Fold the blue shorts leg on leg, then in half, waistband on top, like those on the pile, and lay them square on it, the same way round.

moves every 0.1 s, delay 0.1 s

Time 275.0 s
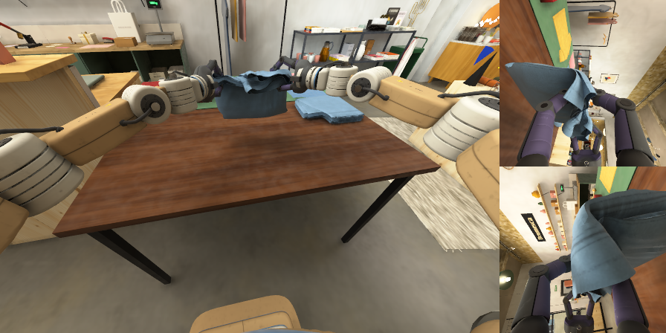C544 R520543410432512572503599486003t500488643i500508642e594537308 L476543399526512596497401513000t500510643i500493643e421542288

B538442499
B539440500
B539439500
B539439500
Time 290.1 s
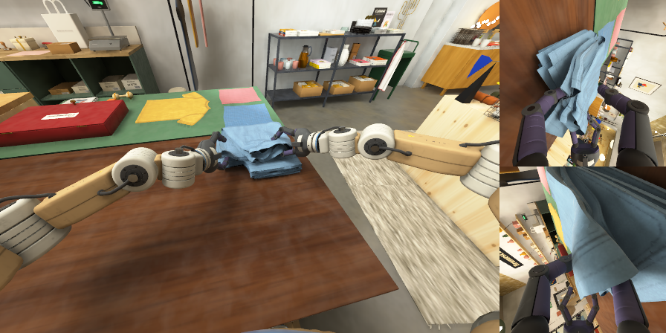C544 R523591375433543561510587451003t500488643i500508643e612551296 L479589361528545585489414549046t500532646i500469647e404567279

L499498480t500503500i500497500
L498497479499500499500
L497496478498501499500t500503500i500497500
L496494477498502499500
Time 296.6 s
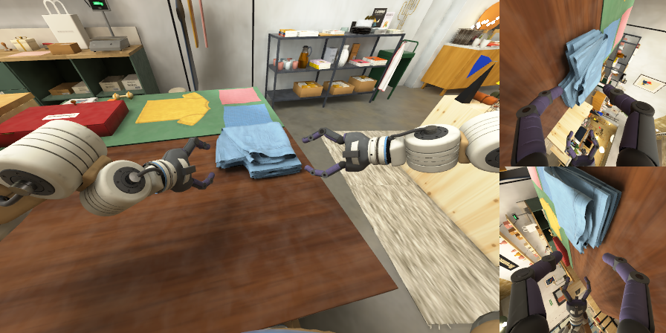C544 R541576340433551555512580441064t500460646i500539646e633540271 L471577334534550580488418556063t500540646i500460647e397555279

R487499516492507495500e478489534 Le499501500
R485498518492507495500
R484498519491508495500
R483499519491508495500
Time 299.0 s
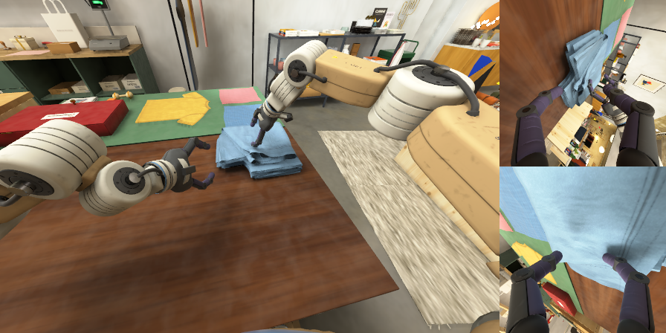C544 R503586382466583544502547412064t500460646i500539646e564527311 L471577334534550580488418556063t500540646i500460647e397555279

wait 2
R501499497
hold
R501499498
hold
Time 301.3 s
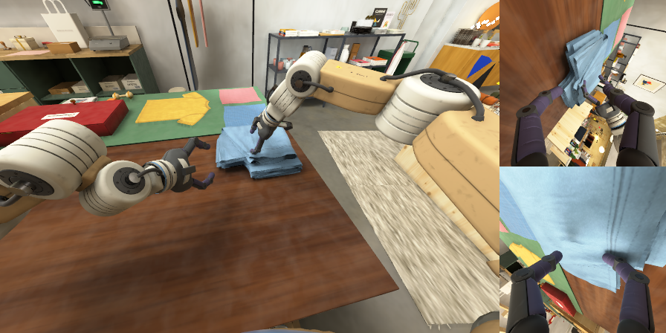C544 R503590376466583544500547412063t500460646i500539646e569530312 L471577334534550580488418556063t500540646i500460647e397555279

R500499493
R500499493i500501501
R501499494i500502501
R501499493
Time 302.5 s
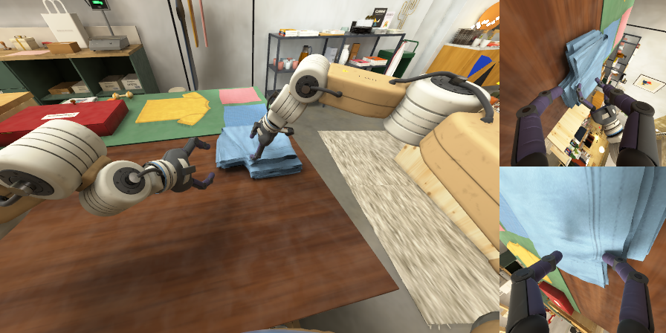C544 R502590369466583544500547412063t500459646i500539647e573531312 L471577334534550580488418556063t500540646i500460647e397555279

R500499494
R500499495
Ri500502500
hold
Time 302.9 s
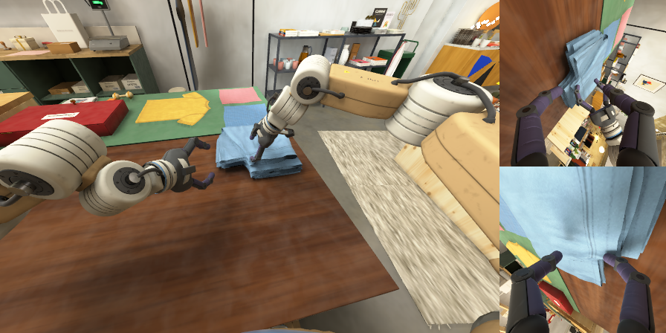C544 R502590367466583544500547412065t500459646i500541646e574531312 L471577334534550580488418556063t500540646i500460647e397555279

hold
R500499496e500496499 L500497497t500502500i500499500
R500499494i500501501e501497500 L499496496499500499500t500503500i500497500e496493499
R500498493 L498496495e494489498
R500498492500499500500i500500501 L498495495499500500500t500503500i500496500e496489499
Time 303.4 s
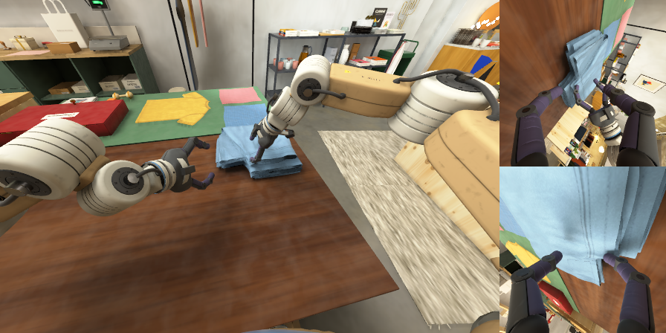C544 R502590366466583544500547412065t500459646i500541646e574530311 L471577334534550580488418556066t500542646i500460647e397553279

R500497489 L498495495e498490499
R500496486 L498495495499500500500t500504500i500496500e496489499
R501494487i500499499 L497495495e494489498
R502492489501500501500t500498500i500501499 L497494494498500500500t500504500i500496500e494489499
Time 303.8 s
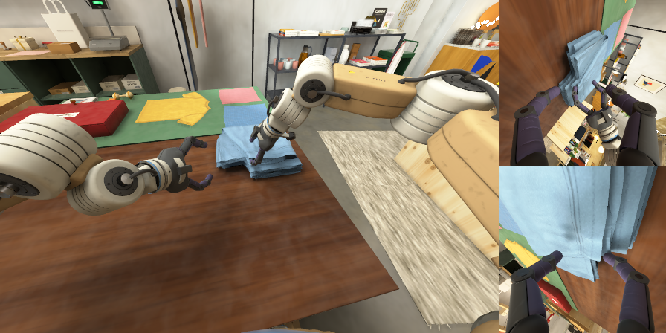C544 R502590362465583544501547412065t500459646i500541647e576529311 L470576332534551579488419557073t500545646i500456647e395548279

R502491489501499501500 L497494494e496489498
R503490488t500495500i500505500 L497494494499500500500t500504500i500495500e495489497
R502489488501498500500 L497494493498500499500e496489496
R502488488t500495500i500505500 L497494493t500505500i500495500e495490496
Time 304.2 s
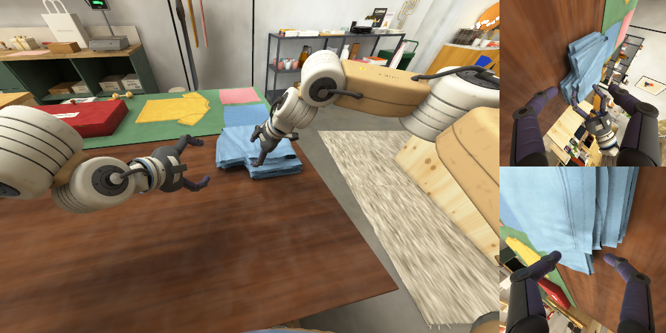C544 R503587358464582544501548412069t500457646i500542646e579528311 L468574330534552578488420559081t500549646i500452647e393542278

R504488488501499501500 L496494494498500500500e495489496
R506487488501499501500t500495500i500505500 L496493494t500504500i500496500e496489496
R509485489501498501500 L497493493498500500500t500503500i500497500e494487497
R511485490501498501500t500496500i500505500 L496494493t500504500i500496500e494488495
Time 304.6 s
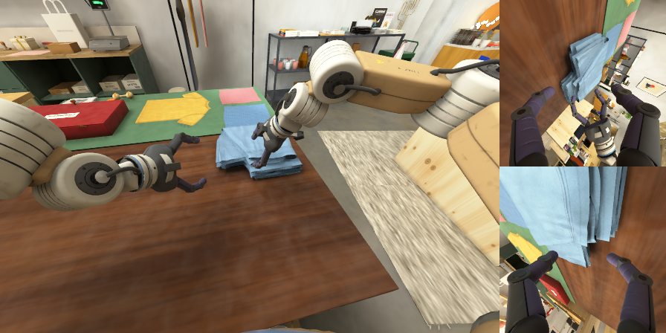C544 R504582353462581545502550413079t500452646i500547646e582526310 L467572328535554577487422561091t500554646i500447647e391537277

R513485490501498501500t500496500i500504500e515492494 L496493493498500500500t500504500i500496500e494489495
R513485490501498501500t500496500i500505500 L496493493498500499500t500504500i500495500e494489496
R515485489501498501500t500496500i500504500 L496493493498500499500t500504500i500496500e494488494
R515486489501498501500t500496500i500504500e517492492 L496493493t500504500i500495500e496490494
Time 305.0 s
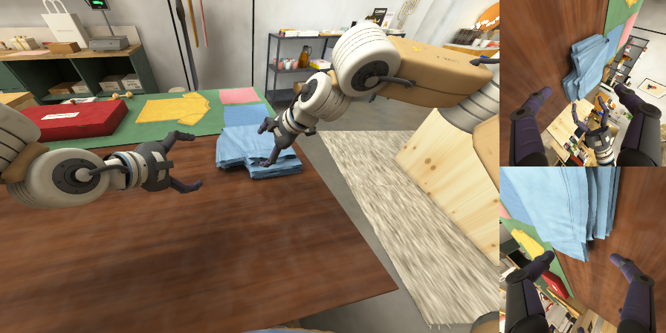C544 R510576349460579546504551414090t500447646i500552647e589522307 L465570326535556575486424563100t500559646i500442647e389531275

R515488489t500496500i500504500 L497494493498500500500t500504500i500496500e496491495
R514488489501499501500t500496500i500504500 L496494493t500504500i500495500e495491494
R515489490502498501500t500496500i500505500 L496494494498500500500t500504500e495489493
R515490490t500496500i500504500 L496494494t500504500i500495500e495490493
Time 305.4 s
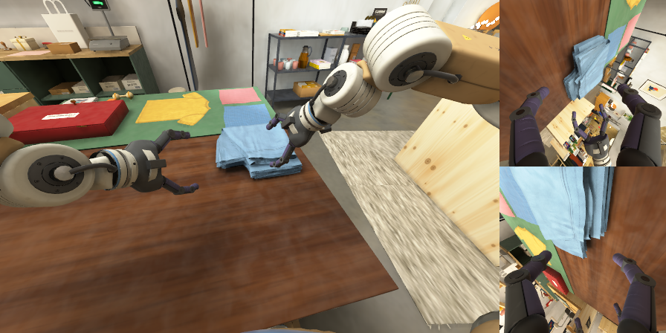C544 R516571344458578546505553415099t500442646i500557647e597520303 L463568323535557574486425565111t500564646i500437647e387525272

R515490490501498500500t500496500i500505500 L497494494499500499500e495492493
R515491490501498501500t500496500i500504500 L497494494499500499500t500503500i500496500e495493493
R515492490501498501500t500496500i500505500 L496494494498500500500e495493493
R515492491t500496500i500504500 L497495494t500503500i500497500e495494494
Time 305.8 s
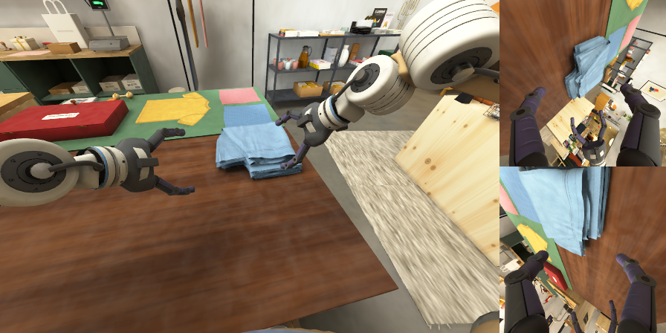C544 R523567341455576547507555417110t500436646i500563647e605519299 L461565321535559573485427566120t500569646i500431647e384521269

R515492492501499500500t500496500i500505500 L497495495499500500500e495492493
R514493492501498501500t500496500i500504500 L497495496499500499500t500503500i500498500e496493493
R513495492501498501500t500496500i500504500 L498495495
R513495493t500496500i500504500 L498495495499500500500t500502500i500498500
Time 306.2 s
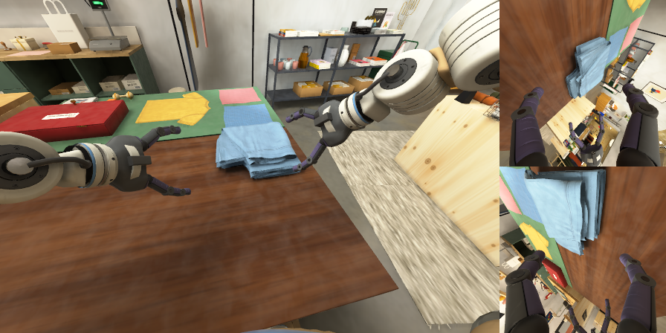C544 R529564337453575547508556418121t500431646i500569647e612520294 L460564320536560572485428568126t500572646i500428647e383517266

R512495494501499500500t500496500i500504500 L497496496
R510496495 L498497497499500500500t500501500
R506498496
L499498498
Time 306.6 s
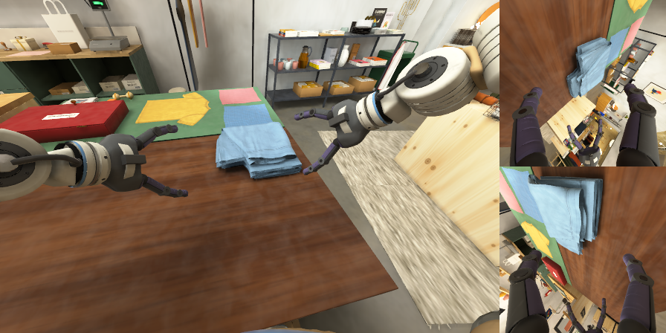C544 R534563335452574547509558419126t500426646i500574646e618521290 L459563318536561571485429569126t500574646i500426647e382516265

hold
hold
L500499499
hold
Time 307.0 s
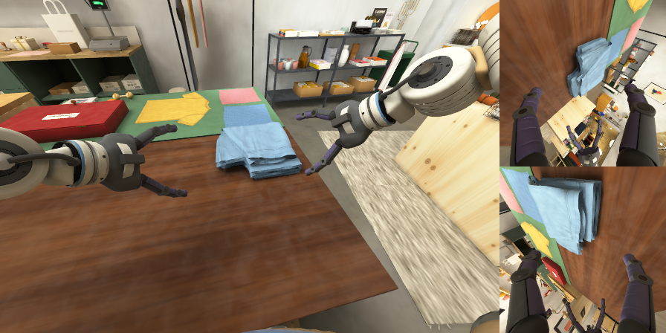C544 R535563335452574547509557419126t500425646i500574647e618522289 L459563318536561571485429569126t500575646i500426647e382516265

R499498499
hold
R499498499
hold
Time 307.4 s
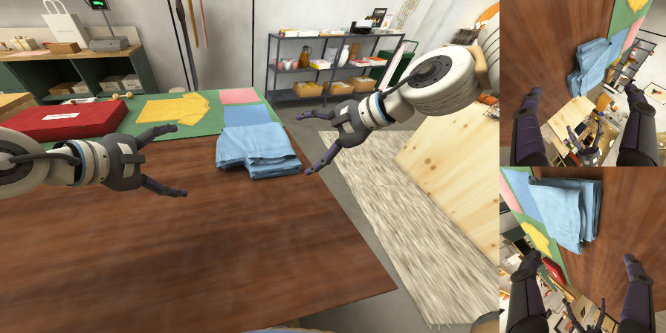C544 R535563335453574547509557419126t500425646i500574647e618521289 L459563318536561571485429569126t500575646i500426647e382516265

hold
hold
hold
hold
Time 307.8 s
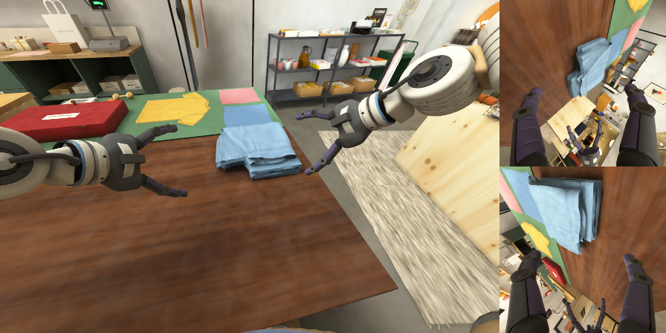C544 R535563335453574547509557419126t500425646i500574647e618521289 L459563318536561571485429569126t500575646i500426647e382516265

done
